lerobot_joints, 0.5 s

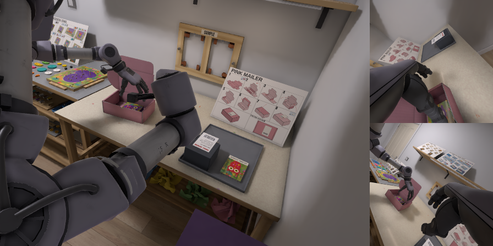R joints -29 56 126 -74 36 113, 312 -173 369, 23 45 -86, 41 76 50, 47, tips 15 15 124, 23 77 125, 5 78 125, -11 40 66, -27 38 59. L joints -13 28 100 -128 54 132, 383 242 151, 7 4 -100, -74 68 -3, 96, tips 15 13 123, 26 -106 124, 5 -107 125, -16 -107 121, -40 -103 102. Torso joints 727. Base. Camera 34 -664 676, 50 66 -56, 84 -53 12
{"right_j1.pos": -29.4, "right_j2.pos": 56.1, "right_j3.pos": 126.2, "right_j4.pos": -74.5, "right_j5.pos": 35.5, "right_j6.pos": 112.9, "right_grip.pos": 49, "right_thumb_x.pos": 14.8, "right_thumb_y.pos": 15.5, "right_thumb_z.pos": 124.4, "right_index_x.pos": 23.2, "right_index_y.pos": 77.4, "right_index_z.pos": 125.3, "right_middle_x.pos": 5.0, "right_middle_y.pos": 77.8, "right_middle_z.pos": 125.0, "right_ring_x.pos": -11.3, "right_ring_y.pos": 40.3, "right_ring_z.pos": 65.6, "right_little_x.pos": -27.1, "right_little_y.pos": 37.7, "right_little_z.pos": 59.2, "left_j1.pos": -13.3, "left_j2.pos": 28.1, "left_j3.pos": 100.4, "left_j4.pos": -128.5, "left_j5.pos": 54.2, "left_j6.pos": 132.2, "left_grip.pos": 100, "left_thumb_x.pos": 14.9, "left_thumb_y.pos": 13.2, "left_thumb_z.pos": 122.6, "left_index_x.pos": 26.0, "left_index_y.pos": -106.0, "left_index_z.pos": 124.2, "left_middle_x.pos": 5.0, "left_middle_y.pos": -106.9, "left_middle_z.pos": 124.7, "left_ring_x.pos": -16.2, "left_ring_y.pos": -107.1, "left_ring_z.pos": 121.1, "left_little_x.pos": -40.0, "left_little_y.pos": -103.1, "left_little_z.pos": 102.2, "t1.pos": 726.8, "forward.pos": 0.0, "left.pos": 0.0, "turn_left.pos": 0.0}

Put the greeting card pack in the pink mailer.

{"right_j1.pos": -29.4, "right_j2.pos": 56.0, "right_j3.pos": 126.2, "right_j4.pos": -74.5, "right_j5.pos": 35.6, "right_j6.pos": 112.8, "right_grip.pos": 49, "right_thumb_x.pos": 14.9, "right_thumb_y.pos": 15.5, "right_thumb_z.pos": 124.4, "right_index_x.pos": 22.9, "right_index_y.pos": 76.8, "right_index_z.pos": 125.6, "right_middle_x.pos": 5.0, "right_middle_y.pos": 77.0, "right_middle_z.pos": 125.1, "right_ring_x.pos": -11.5, "right_ring_y.pos": 40.2, "right_ring_z.pos": 65.1, "right_little_x.pos": -27.3, "right_little_y.pos": 37.6, "right_little_z.pos": 59.3, "left_j1.pos": -3.2, "left_j2.pos": 11.6, "left_j3.pos": 94.9, "left_j4.pos": -142.9, "left_j5.pos": 62.7, "left_j6.pos": 141.1, "left_grip.pos": 100, "left_thumb_x.pos": 15.0, "left_thumb_y.pos": 13.2, "left_thumb_z.pos": 123.2, "left_index_x.pos": 25.8, "left_index_y.pos": -106.4, "left_index_z.pos": 124.5, "left_middle_x.pos": 5.0, "left_middle_y.pos": -106.8, "left_middle_z.pos": 124.8, "left_ring_x.pos": -16.5, "left_ring_y.pos": -107.1, "left_ring_z.pos": 121.2, "left_little_x.pos": -39.7, "left_little_y.pos": -103.2, "left_little_z.pos": 102.2, "t1.pos": 726.8, "forward.pos": 0.0, "left.pos": 0.0, "turn_left.pos": 0.0}
